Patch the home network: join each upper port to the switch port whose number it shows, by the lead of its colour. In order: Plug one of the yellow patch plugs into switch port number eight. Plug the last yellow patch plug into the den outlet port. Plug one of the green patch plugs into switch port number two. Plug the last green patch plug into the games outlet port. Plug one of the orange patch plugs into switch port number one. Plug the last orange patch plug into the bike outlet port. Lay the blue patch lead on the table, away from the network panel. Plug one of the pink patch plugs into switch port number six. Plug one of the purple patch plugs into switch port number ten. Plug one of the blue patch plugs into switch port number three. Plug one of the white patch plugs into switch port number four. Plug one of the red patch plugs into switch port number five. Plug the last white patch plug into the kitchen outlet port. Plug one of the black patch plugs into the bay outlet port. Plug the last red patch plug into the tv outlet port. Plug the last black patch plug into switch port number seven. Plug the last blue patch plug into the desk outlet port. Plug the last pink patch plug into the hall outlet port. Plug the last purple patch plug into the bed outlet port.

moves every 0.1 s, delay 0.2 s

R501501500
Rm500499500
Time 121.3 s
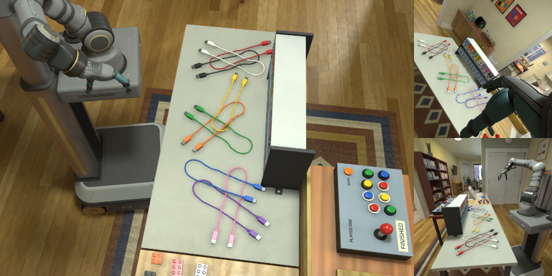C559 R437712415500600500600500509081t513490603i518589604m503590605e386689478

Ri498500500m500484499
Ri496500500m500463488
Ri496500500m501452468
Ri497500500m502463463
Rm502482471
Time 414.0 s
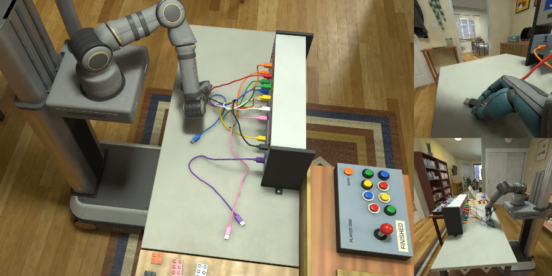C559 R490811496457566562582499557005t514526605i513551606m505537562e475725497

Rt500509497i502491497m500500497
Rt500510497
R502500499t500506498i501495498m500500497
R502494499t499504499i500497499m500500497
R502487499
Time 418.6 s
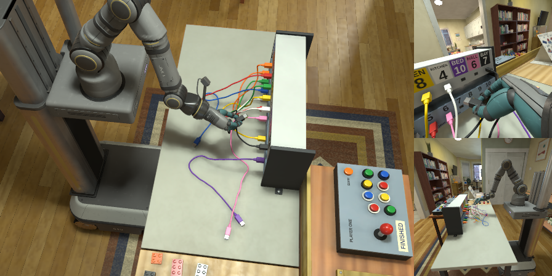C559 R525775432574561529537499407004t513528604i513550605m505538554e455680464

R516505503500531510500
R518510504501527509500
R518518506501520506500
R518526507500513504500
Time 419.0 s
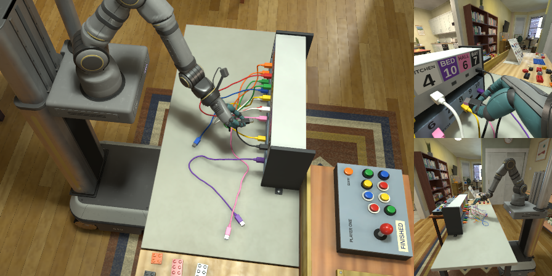C559 R529775432572569502503499400004t513528604i513550605m505538553e458682476

R515532509t501509497i502491497
R513534510500503501500t500506499i501495499
R512531511m500500501
R511527510m500499501
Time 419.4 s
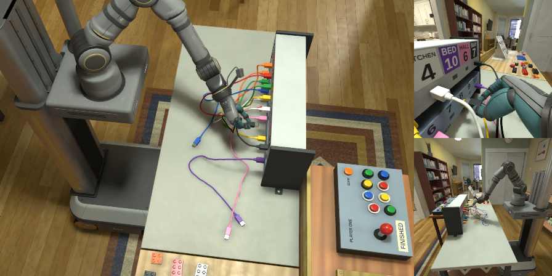C559 R534783434568572492489500401004t513527604i513550605m505538553e465690482

R511519507i501492498
R510512504
Rt501507498m500500501
hold
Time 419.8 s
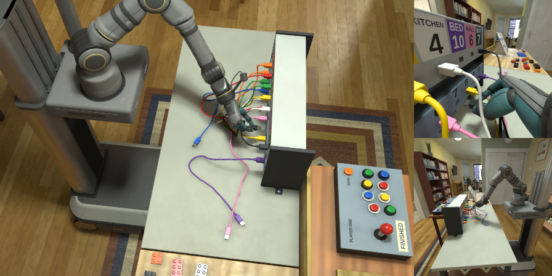C559 R537791437568572492488500401004t512528605i513551606m505537554e469696483

R503502500
hold
hold
hold
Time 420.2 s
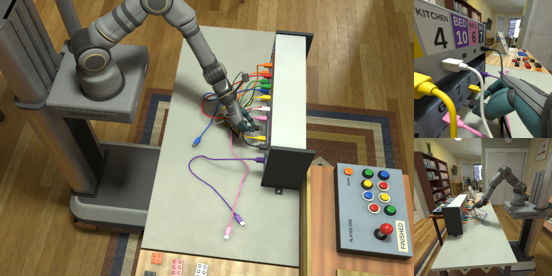C559 R538791437568572492488500401004t513528605i513551606m505537555e469696483

hold
R503501500
hold
hold
R503502500
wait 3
R502502500500501498500
R501502500499502495500
R500503500498504490500
R500504501498506487500
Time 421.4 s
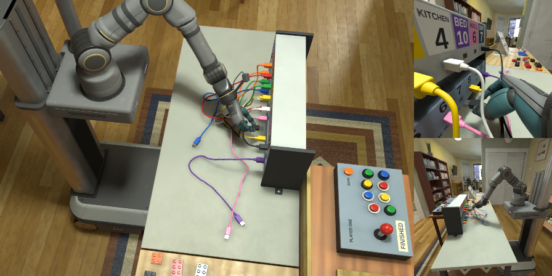C559 R538791437570571491488500401004t513528605i513551606m505537555e469697483

R500504501498506486500
R500504501498505489500
R501503500499503493500
hold
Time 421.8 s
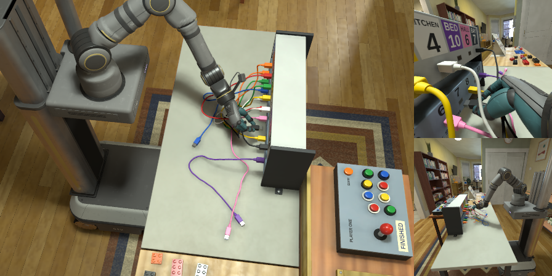C559 R538792438578561485482500402004t513528605i513551606m505537555e470700486

hold
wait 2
R505501498
R508501497
R510501497
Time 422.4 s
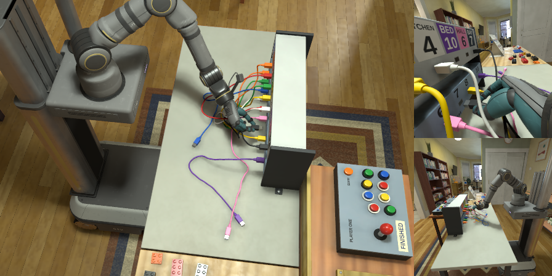C559 R538792438580558484481500402004t513528605i513551606m505537555e471701486

R511501498
R511502498
R510502498
hold
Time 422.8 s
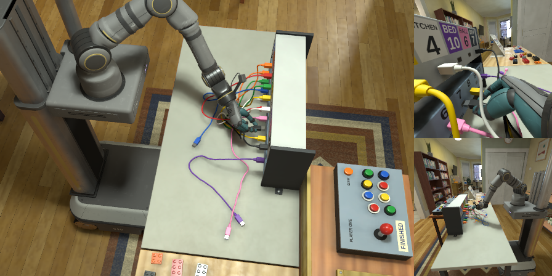C559 R540791437580558484481500402004t512528605i513551606m505537555e472702486

hold
Rt501509498i501490497
R504502500t502510497i502489496m500500499
R504502500t502511497i502488496
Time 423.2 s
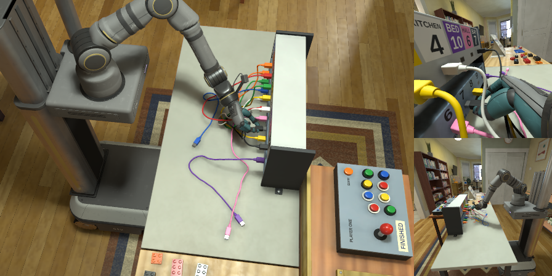C559 R541791437580558484480500402004t512528605i513551606m505537555e472702485

Rt502513496i502486495m500500498
R504502500501500500500t503515495i502484494
R505502501503500499500
R506502502504500499500
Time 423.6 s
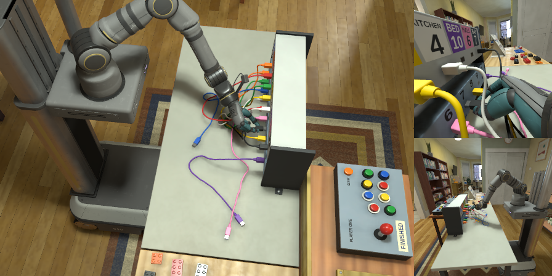C559 R542792437580558484480500402003t511528604i513550606m505537553e472702485

R507502502
R507502501502500500500
hold
hold
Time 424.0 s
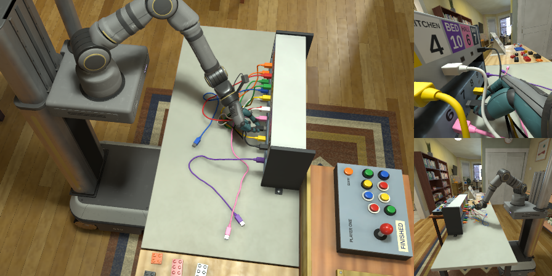C559 R542792437580558486480503402003t511529604i513551606m506537553e472702485

hold
hold
R505503501500501500500t504522491i505477490m500500501
R507503501500503500500t506532483i507467481
R508503502500505500500t506533483
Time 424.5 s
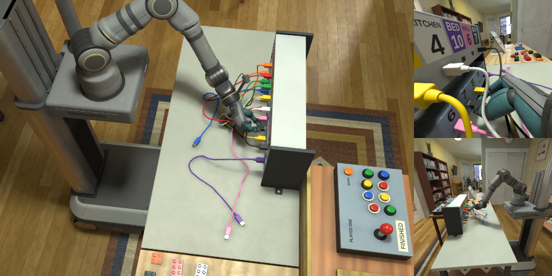C559 R543792437580558486480504402003t511529604i513551606m506537553e472702484

R510503502500506500500m500501500
R511503502500507500500
R512503502500507499500t507532483i507466480
R513502502500506499500
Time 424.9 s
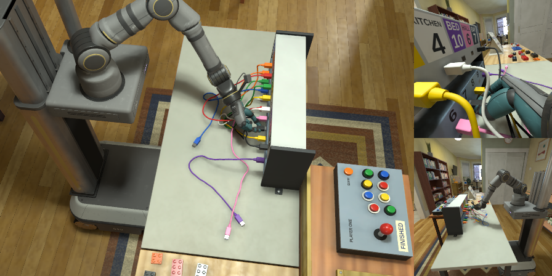C559 R543792437579558482475504403001t510530604i513551606m506538553e473703484

R515503502500506499500e499501504
R516503502500505500500
R517503502500505500500
R517503502500504500500
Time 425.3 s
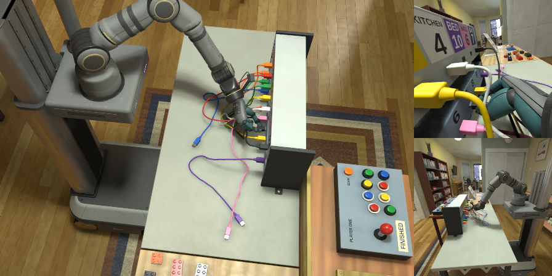C559 R544792437578557476468504405000t507532603i513552606m506538553e474705484

R517503501
R516503501
R515504501t512527486m500500499
hold
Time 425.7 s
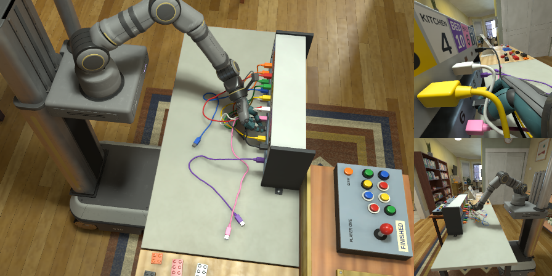C559 R546791437577558472463504407000t504535601i513553606m506538553e474706484

hold
hold
hold
R505504499t512523490i506467483
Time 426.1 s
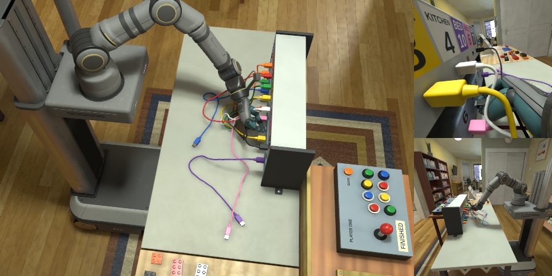C559 R547792437576558472463504407000t503535601i513553606m506538552e475707483

R499504497t512521491i506468484
R497504497t511513496i504476490m500500502
R498504497500498500500t509500500i501492496m500499505
R496504497500495502500t507490502i500504499m500497507
R493504498499490504500t508489502i500506500m500499507
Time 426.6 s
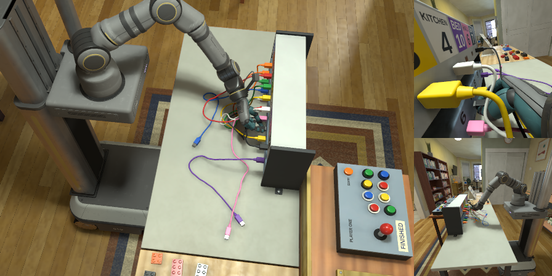C559 R546792437577557473464504407001t505531603i513552606m506538554e474706484

R489503498498486506500t507491501i499507500
R487502499498483508500t505493501i499504500m500501503
R486503499498484508500i500501500m499500503
R487503499499487506500t499504500i500497500
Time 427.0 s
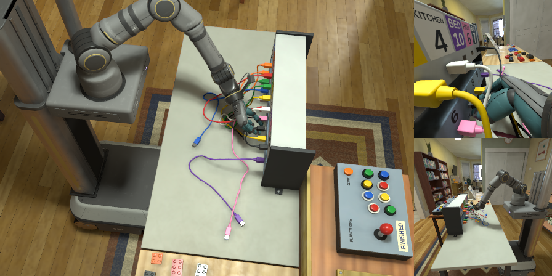C559 R543792437577561482476501403014t514521604i513558605m506537561e472703485

Rt498507500i500495500m500500501
R497502500500496502500i500495500
R501502499t499505500i500495500
R503502499t499505500i500495500
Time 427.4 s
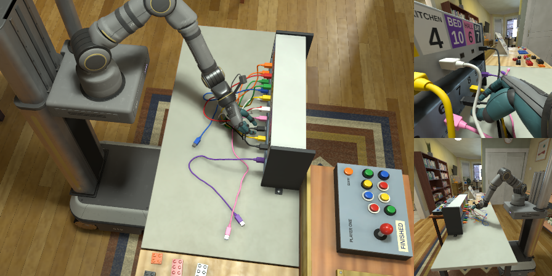C559 R539793437575565490488500401008t513525605i513554605m505536563e470700485

Rt500505500i501495500
R504501499t500505500i501495500
R505501500t500506500i501494500
R506501501t500505500i500499500
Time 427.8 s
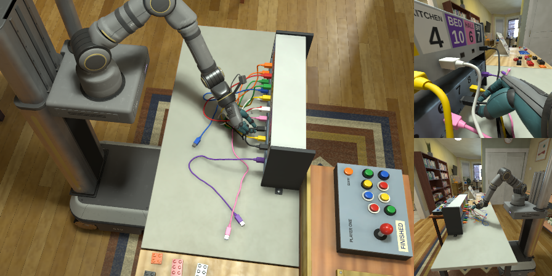C559 R539793437575565491488499401000t513530605i513549606m506536563e471700485

R507501502t500503499i500495499
R509501502t501511496i502488496m500500498
R511501502t502516494i503481493m500500497
R512501502t503519492i504478491
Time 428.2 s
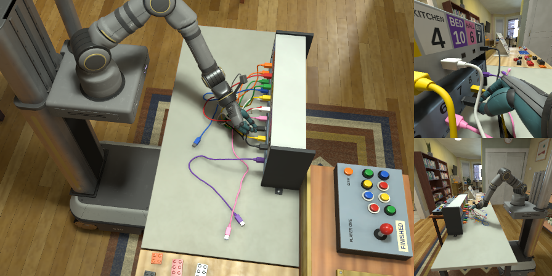C559 R540793437575566490488499401000t511533605i513549606m506536562e471700485

R514501502m500500497
R515501503m500500497
hold
R514501504m500500497
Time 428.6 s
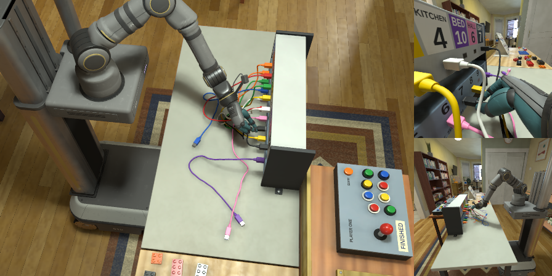C559 R540792437574566490487499401000t510535604i513549606m506537559e471701485

R514501502
R514502499
R514502498m500500498
hold
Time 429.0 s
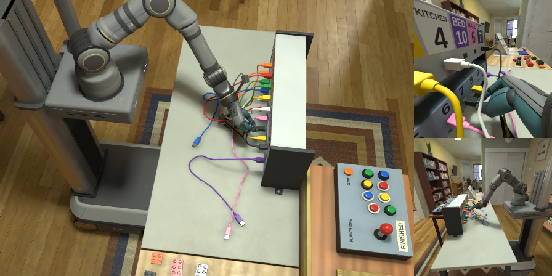C559 R540792437574566489487499401000t510535604i513549606m506537556e471701485

hold
Rm500501498
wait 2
R514500502
R514499503
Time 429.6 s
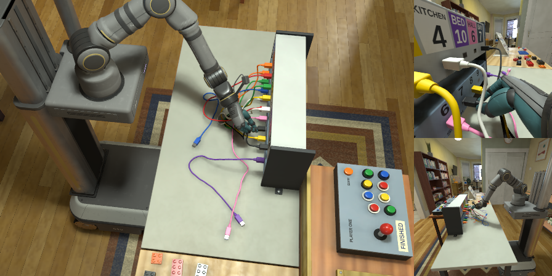C559 R541793436574566489487499401000t509535604i514546606m506538553e471701485

R515498505
R516498506
R517498506
R518498506
hold
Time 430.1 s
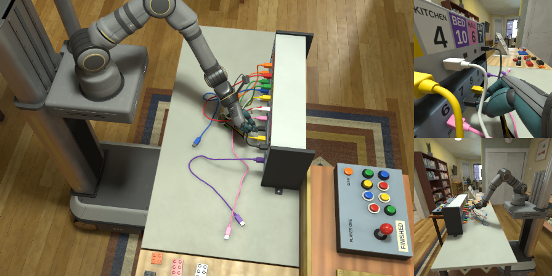C559 R541793437574566489486499401000t509535604i513547606m506538553e471701485

R503503500500500500500
hold
R504503500
hold
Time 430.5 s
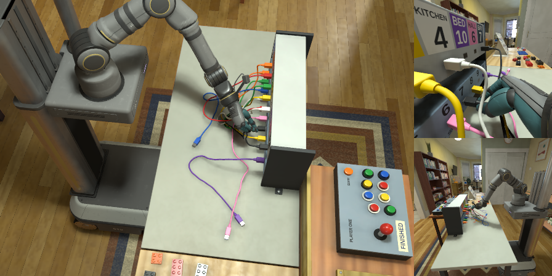C559 R540793437574567489486499401000t509535604i513546606m506538553e471701485

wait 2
R503501502t505516494i504482492
R501500502t504508497i502489495m500500502
R499499503t503496500i500502499m500499503
R498499503t502488501i499510500m500499508
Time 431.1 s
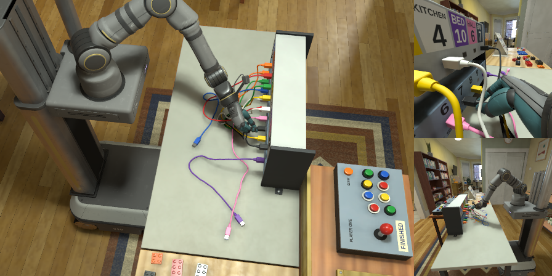C559 R540793437574567489486499401000t510535604i514546606m506538553e471701485

R498499502t502487501i499510500m500499505
Rt501489501i499509500m500500504
Rt501495500i500504500m499500504
Rt500499500i500501500m499500504
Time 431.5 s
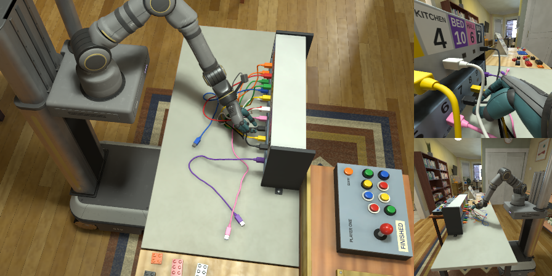C559 R539792438574566489486499401010t512524605i513556605m506537559e470700485

Ri500499500m499501505
hold
R502501499
R501501498m500500501
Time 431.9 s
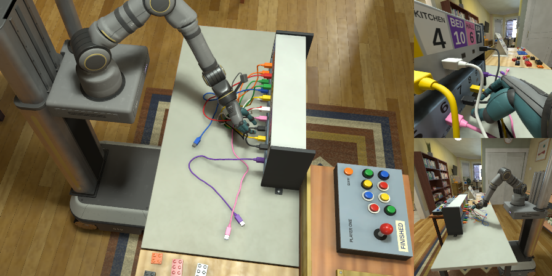C559 R539792438574566489486499401012t513522605i513557606m505537564e470699485

R501500497t500504500i500496500m501500499
Rt500506500i500494500m501500498
R503501498i500494500
Rt500505500i501494500
R504501499t500505500i501494500
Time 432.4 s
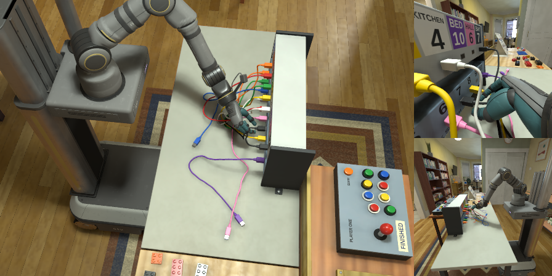C559 R539792437574566489486499401006t513526605i513553606m505537563e470699485

R504501499t500505500i501494500
R504501500t500505500i501494500
R505502501t501504498i501494498
R506502502t501512496i502486495m500500498
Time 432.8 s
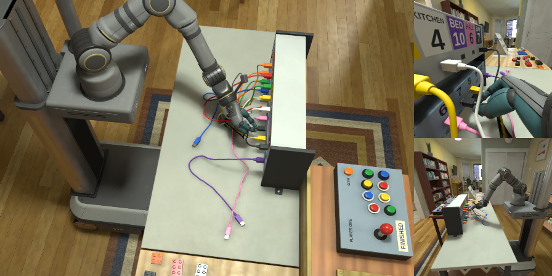C559 R539792437574566489486499401000t512530605i513548606m506537563e470699485

R507502502t502520493i503479492m500500497
R509502503t503523492i504479491
R511502503m500500497
R513502504m500500497
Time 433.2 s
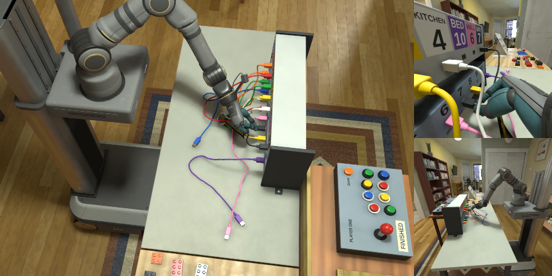C559 R540792437574566489486499401000t511530605i514545606m506537561e470700485

R514501503
R514501503
R514501504m500500497
R514501505
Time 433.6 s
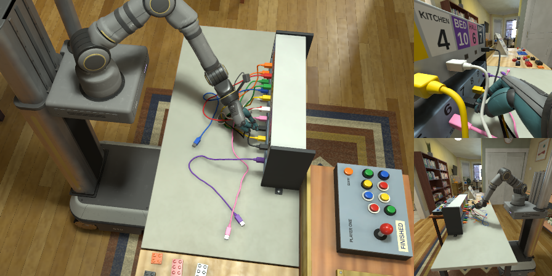C559 R541792437574567488485499401000t509533605i513547606m506537558e471700484

R514502503
R514502500m500500498
hold
hold
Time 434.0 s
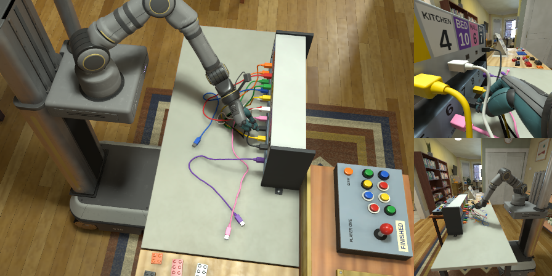C559 R541792438573567488485499401000t508534604i513548607m506537555e471700484

Rm500501498
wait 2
R506502501t506517494i504479492m500500501
R499502502t505505498i502492497m500499504
R497502502t504491500i500506499m500499506
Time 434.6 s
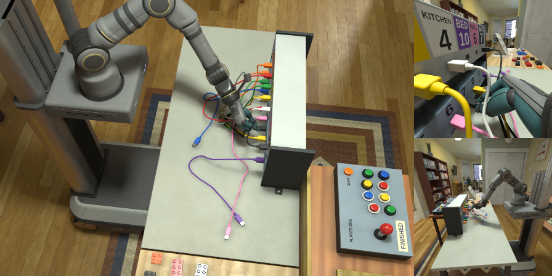C559 R541792437573567488485499401000t508533604i513548607m506538552e471700484

Rt503486500i499514500m500498507
R498501502t503485500i499513498m500499506
R499500501t501490500m500500504
R499497499t500496500i500502499
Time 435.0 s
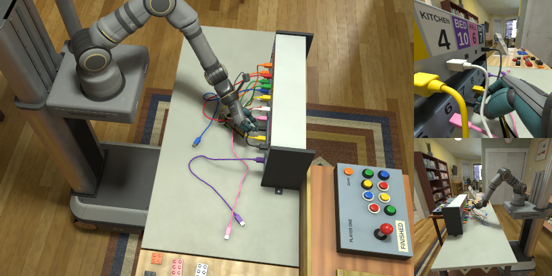C559 R540792438574566489486499401009t512525605i513556606m506536559e470699485

R497492498
R493483496500499501500t500501500
R488474494500498503500t500501500i500499500
R484467491501495507500
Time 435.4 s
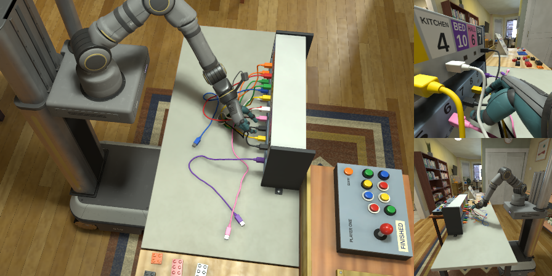C559 R539790438574566489486499401018t512518605i513561605m506537562e469697485

R481465489501491513500
R479465487501486519500
R477467486500482524500
R479474487499480527500
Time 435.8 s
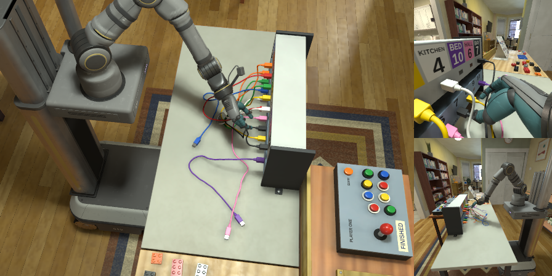C559 R533780436569573494493499400017t513519605i513560605m506537562e459685480

R481483489498479527500
R485493492496478528500
R487501494495478528500
R488507496493478528500
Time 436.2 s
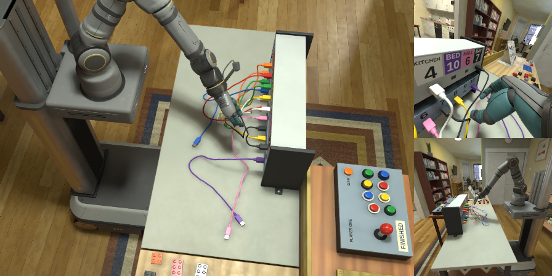C559 R525772432546589505514499401017t513519605i513560605m506537562e450676473

R489509497491478527500
R488511497489478527500
R488511497488478526500
R488512498487478525500
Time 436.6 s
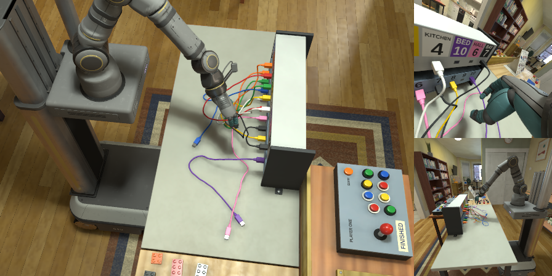C559 R520774431516599505537499407017t513519605i513560605m506537562e449676468

R488512498486478524500
R488512499484478523500
R487513499482478522500
R487513499481479521500
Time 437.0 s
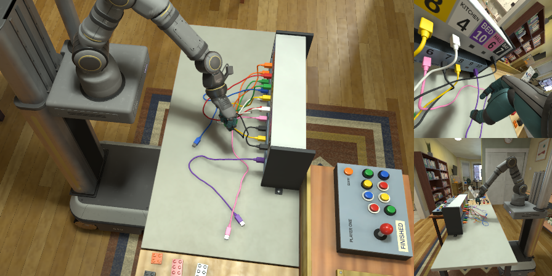C559 R514777430489599491558500419017t513519605i513560605m506537562e452677468

R486514501480479519500
R483519507481481517500
R479525515483484513500e502504523
R475532526487487510500e504507527
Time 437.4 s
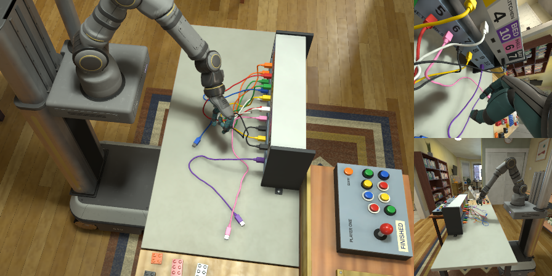C559 R509781430472590467576500435017t513519605i513560605m506537562e455679471

R473537532490491507500
R476538530494494504500
R482536524496496503500
R490529514
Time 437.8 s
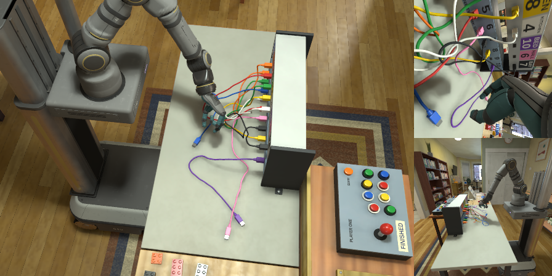C559 R500790437468580450584500446017t513519605i513560605m506537562e459684480

R496521507
hold
hold
hold
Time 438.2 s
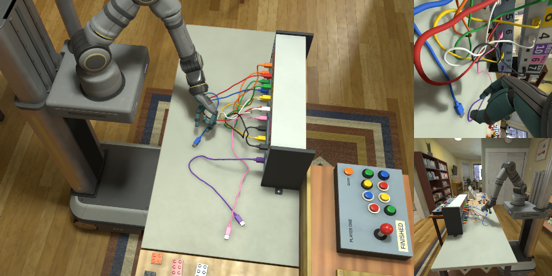C559 R496799442468578447586500449017t513519605i513560605m506537562e463689484

hold
hold
R499510495t500501500i500498500
R496518491t500505499i500496499
R494527487500499499500t500503500i500499500
